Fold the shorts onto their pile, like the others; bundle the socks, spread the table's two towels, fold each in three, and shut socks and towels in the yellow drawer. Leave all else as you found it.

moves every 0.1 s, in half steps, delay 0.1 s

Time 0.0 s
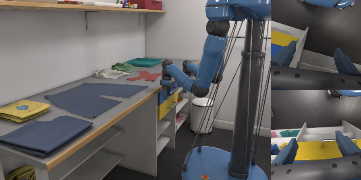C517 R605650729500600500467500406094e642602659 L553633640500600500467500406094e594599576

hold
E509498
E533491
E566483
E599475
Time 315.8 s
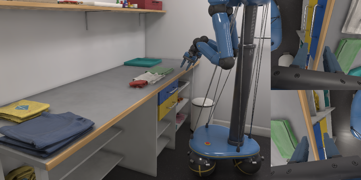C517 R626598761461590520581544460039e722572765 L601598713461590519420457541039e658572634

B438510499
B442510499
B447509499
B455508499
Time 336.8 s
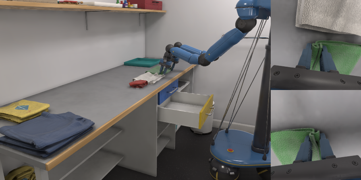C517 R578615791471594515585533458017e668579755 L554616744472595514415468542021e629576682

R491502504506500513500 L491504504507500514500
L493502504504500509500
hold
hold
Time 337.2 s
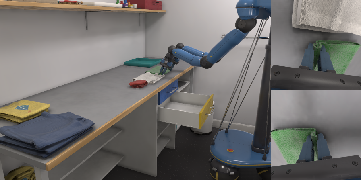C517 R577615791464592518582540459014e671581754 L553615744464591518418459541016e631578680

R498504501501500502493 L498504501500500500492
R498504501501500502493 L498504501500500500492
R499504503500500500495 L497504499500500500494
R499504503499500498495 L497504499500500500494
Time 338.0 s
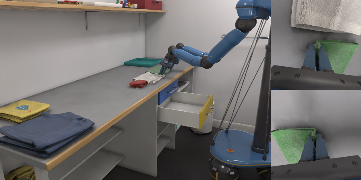C517 R576615791464591518582541459009e671581754 L553615744463591518418459541011e631578680

L497504499500500500500
hold
hold
R500490500501500502500 L501488497501500502500
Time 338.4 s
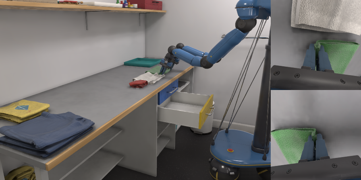C517 R576615791463591518582541459009e671581754 L553615744463591518418459541010e631578680

R504470500502500504500 L503468496503500505500
R508448498504500507500 L508448494504500507500
R513430496506500513500 L514430493505498511500
R521424492507500514500 L521424489506498513500
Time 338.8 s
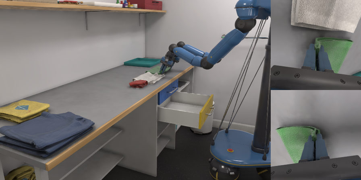C517 R577607791459589520580545460008e672583753 L554607744460589521420455540010e633580679

R524426490506500513500 L524426486505500515500
R527430487506500513500 L526432485505500515500
R530434485507500514500 L530436485507500514500
R538440483507500514500 L538438481506500513500
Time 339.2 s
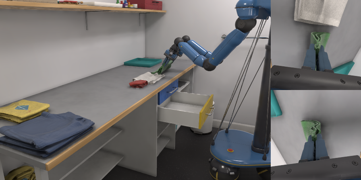C517 R583591788451584524575555463008e676586751 L559591741451583525425445537010e637584677

R545444478506500513500 L545442478506500513500
R551450472506502513500 L549450473504500513500
R554456469505502511500 L553458467504500512500
R555466463505500511500 L555468463505500511500
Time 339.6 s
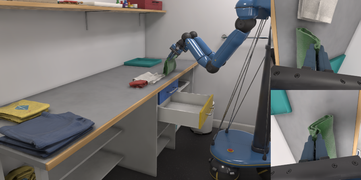C517 R593580782443577528569563465008e682590748 L570580735443577528431437535010e644588674

R556480461506500508500 L555480459504500509500
R553500453503500501500 L553502453502498504500
R548520449498500496500 L547520447498498496500
R540536446497500495500 L537534445497500495500
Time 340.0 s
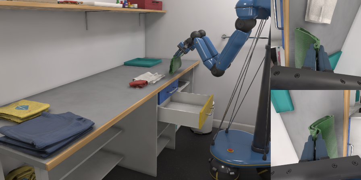C517 R605577773441575530567567467008e691595743 L582577726440574530433433533010e652594666

R530544444497500495500 L529544445496500493500
R520554447496500493500 L520554447495500494500
R512560452496500491500 L512560452495500494500
R506566459496500491500 L505564457496500491500
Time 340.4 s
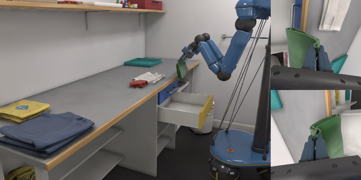C517 R611587761444578528570562465008e701598738 L587588714444578528430438535010e660598655

R504570462496500491500 L503568461496500491500
R499572467496500491500 L499570467496498491500
R498574470496500491500 L498570470496498491500
R496576475496500491500 L496572475496500491500
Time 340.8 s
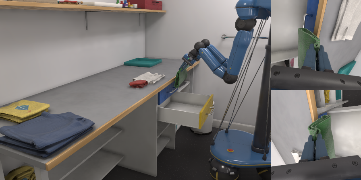C517 R611602753449582525574557463008e707599736 L587603706449582525426443536010e666600646

R496578479496500491500 L495574478496500493500
R495578482496500493500 L495574482495500494500
R495578485496500493500 L495574485496500493500
R493578490496500493500 L492574488496500493500
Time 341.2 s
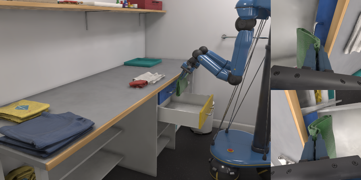C517 R610619749454586523577552462008e711600735 L586619702454586523423449538010e671601642

R492576493496500493500 L491572491496500493500
R493564495497500495500 L495560494
R496544497498500496500 L496542497496500497500
R499524498 L497520499
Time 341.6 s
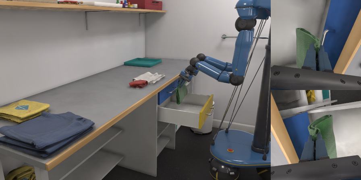C517 R608633747457588521579548461008e711600735 L585634700457588522421452539010e672601641

R500510500
hold
hold
hold
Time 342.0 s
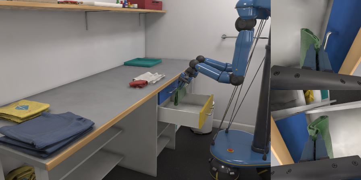C517 R608635747458588521579547461008e711600735 L585635700458588521421453540010e672601641

hold
hold
hold
hold
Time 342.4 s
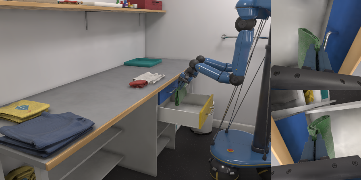C517 R608635747458588521579547461008e711600735 L584635700458588521421453540010e672601641

hold
hold
hold
hold
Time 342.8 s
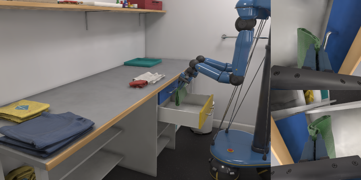C517 R608635747458588521579547461008e711600735 L584635700458588521421453540010e672601641

hold
hold
hold
hold
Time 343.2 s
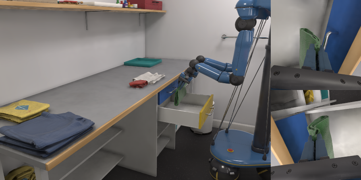C517 R608635747458588521579547461008e711600735 L584635700458588521421453540010e672601641

hold
hold
R499510503501500502500 L498512501501500502500
R496524502504500507500 L496524502504500507500
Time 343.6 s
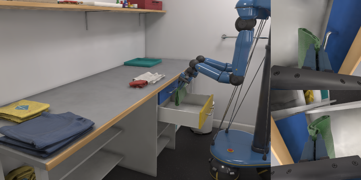C517 R608635747457588521579548461008e711600735 L584635700457588521422452540010e672601641

R493538504506500513500 L490536503506500513500
R488546508507500514500 L487544504507500514500
R482546509508500516500 L482548509508498516500
R479546511507500514500 L479546511507498514500
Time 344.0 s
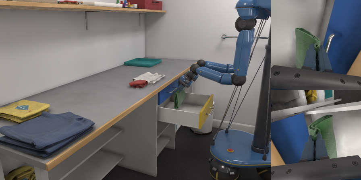C517 R606644749450583525574556463008e715600735 L582644701450583525426444537010e675601639

R486548507504500509500 L485546505504500509500
R497548504 L496546500
R517542494498500496500 L516542492498500496500
R535538485494500487500 L534538483495500489500
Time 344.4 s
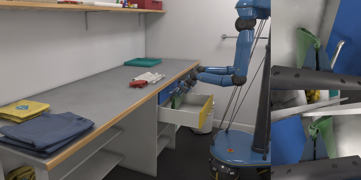C517 R604655750446580527572560465008e715600735 L580655702446580527428440536010e676601638

R542538481492500484500 L541538479492500484500
R541540479491500482500 L541540479491500482500
R539544480490500480500 L539542480490500480500
R540544482490500480500 L539544480490500480500
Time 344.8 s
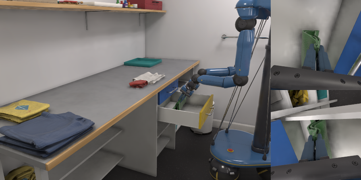C517 R612663745456587522578549461008e717601735 L589663698456587522422451539010e677601637

R542542481491502478500 L539542480489500479500
R542542481490500476500 L541542479488500477500
R539542480488500477500 L541540479487500475500
R539540480488500477500 L539540480487500475500
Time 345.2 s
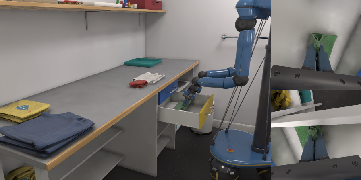C517 R621673741470594515585533458008e716600735 L598673694470594515416467542010e677601638

R542540481487500475500 L539540480487500475500
R540538482487500475500 L541540479488500477500
R532530484490500480500 L534530483490500480500
R523520488493500486500 L523520488493500486500
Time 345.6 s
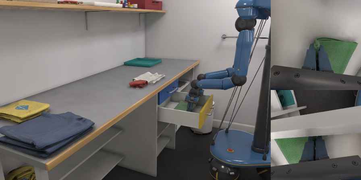C517 R629682737487599506589514456007e713600735 L606682689487599507411485544010e675601639

R513510494 L513510494496500491500
hold
hold
L499500498
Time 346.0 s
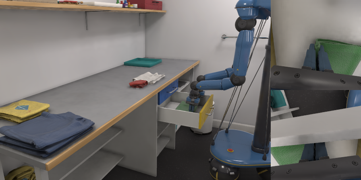C517 R632684735491600504589509456007e713600735 L608684688492600504411491545010e674601640

R502500499499500498500 L499500498500500500506
R502498499 L502500499499500498500
R504498500501500497513 L504498498497500499511
R508496498 L507496496496500497500
R509496496498500496526 L511496495498500496524
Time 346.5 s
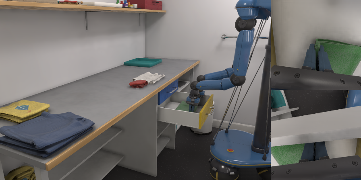C517 R632683735492600504589509456007e713600735 L609683688492600504411491545016e674601640

R511496495497500495500 L511496495497500495500
R514496493496500491510 L514496493496500493500
R527498487493500486500 L525496487494500487500
R538494481492500484500 L538494481492500484503
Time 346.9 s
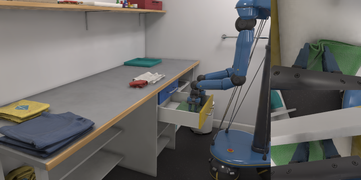C517 R635683734498600501590503456036e713600735 L612683686497600501411497545034e675601639

R532478484495500489500 L533478486495500489500
R521460489499500498500 L522460491
R511452495503500505500 L509452496503500505500
R502448499504500509504 L502448499504500509503
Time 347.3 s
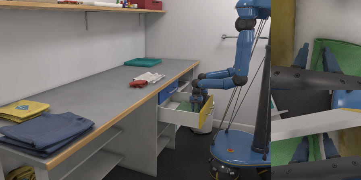C517 R641677731503600499590497456036e719601735 L618677683503600498411503545037e679601636

R496448502505500511500 L498448501505500511500
R495448503505500511506 L495448503505500511500
R493448504505500511500 L493448504505500511500
R493448504505500511500 L491448504505500511504
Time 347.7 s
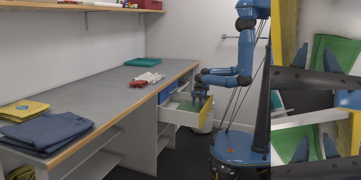C517 R641666731496600502589505456041e723601735 L618666684496600502411495545040e682600633

R491448504505500511500 L493450504505500511500
R489450505505500511500 L491450504505500511500
R491460504504500509500 L491458504504500509500
R495472503503500505503 L493472504503500505500
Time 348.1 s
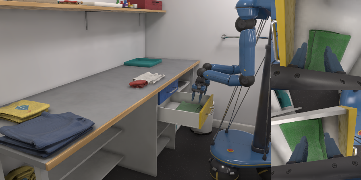C517 R639654732486599507588515456042e726601735 L615654685486599507412485544044e685600630

R496486502 L496486502
R498496501
hold
hold
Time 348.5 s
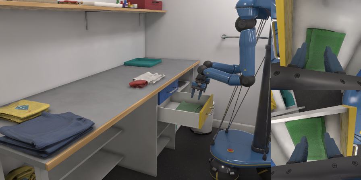C517 R638651732485599508588517456045e726601735 L615651685485599507412483544044e685600630

hold
hold
B500503500
B500512500
B500526500
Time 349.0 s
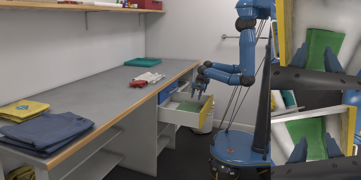C517 R637651731485599507588517456045e725601734 L614651684485599507412483544044e685600629

B499538500
B499546500
B499550500
B500549500
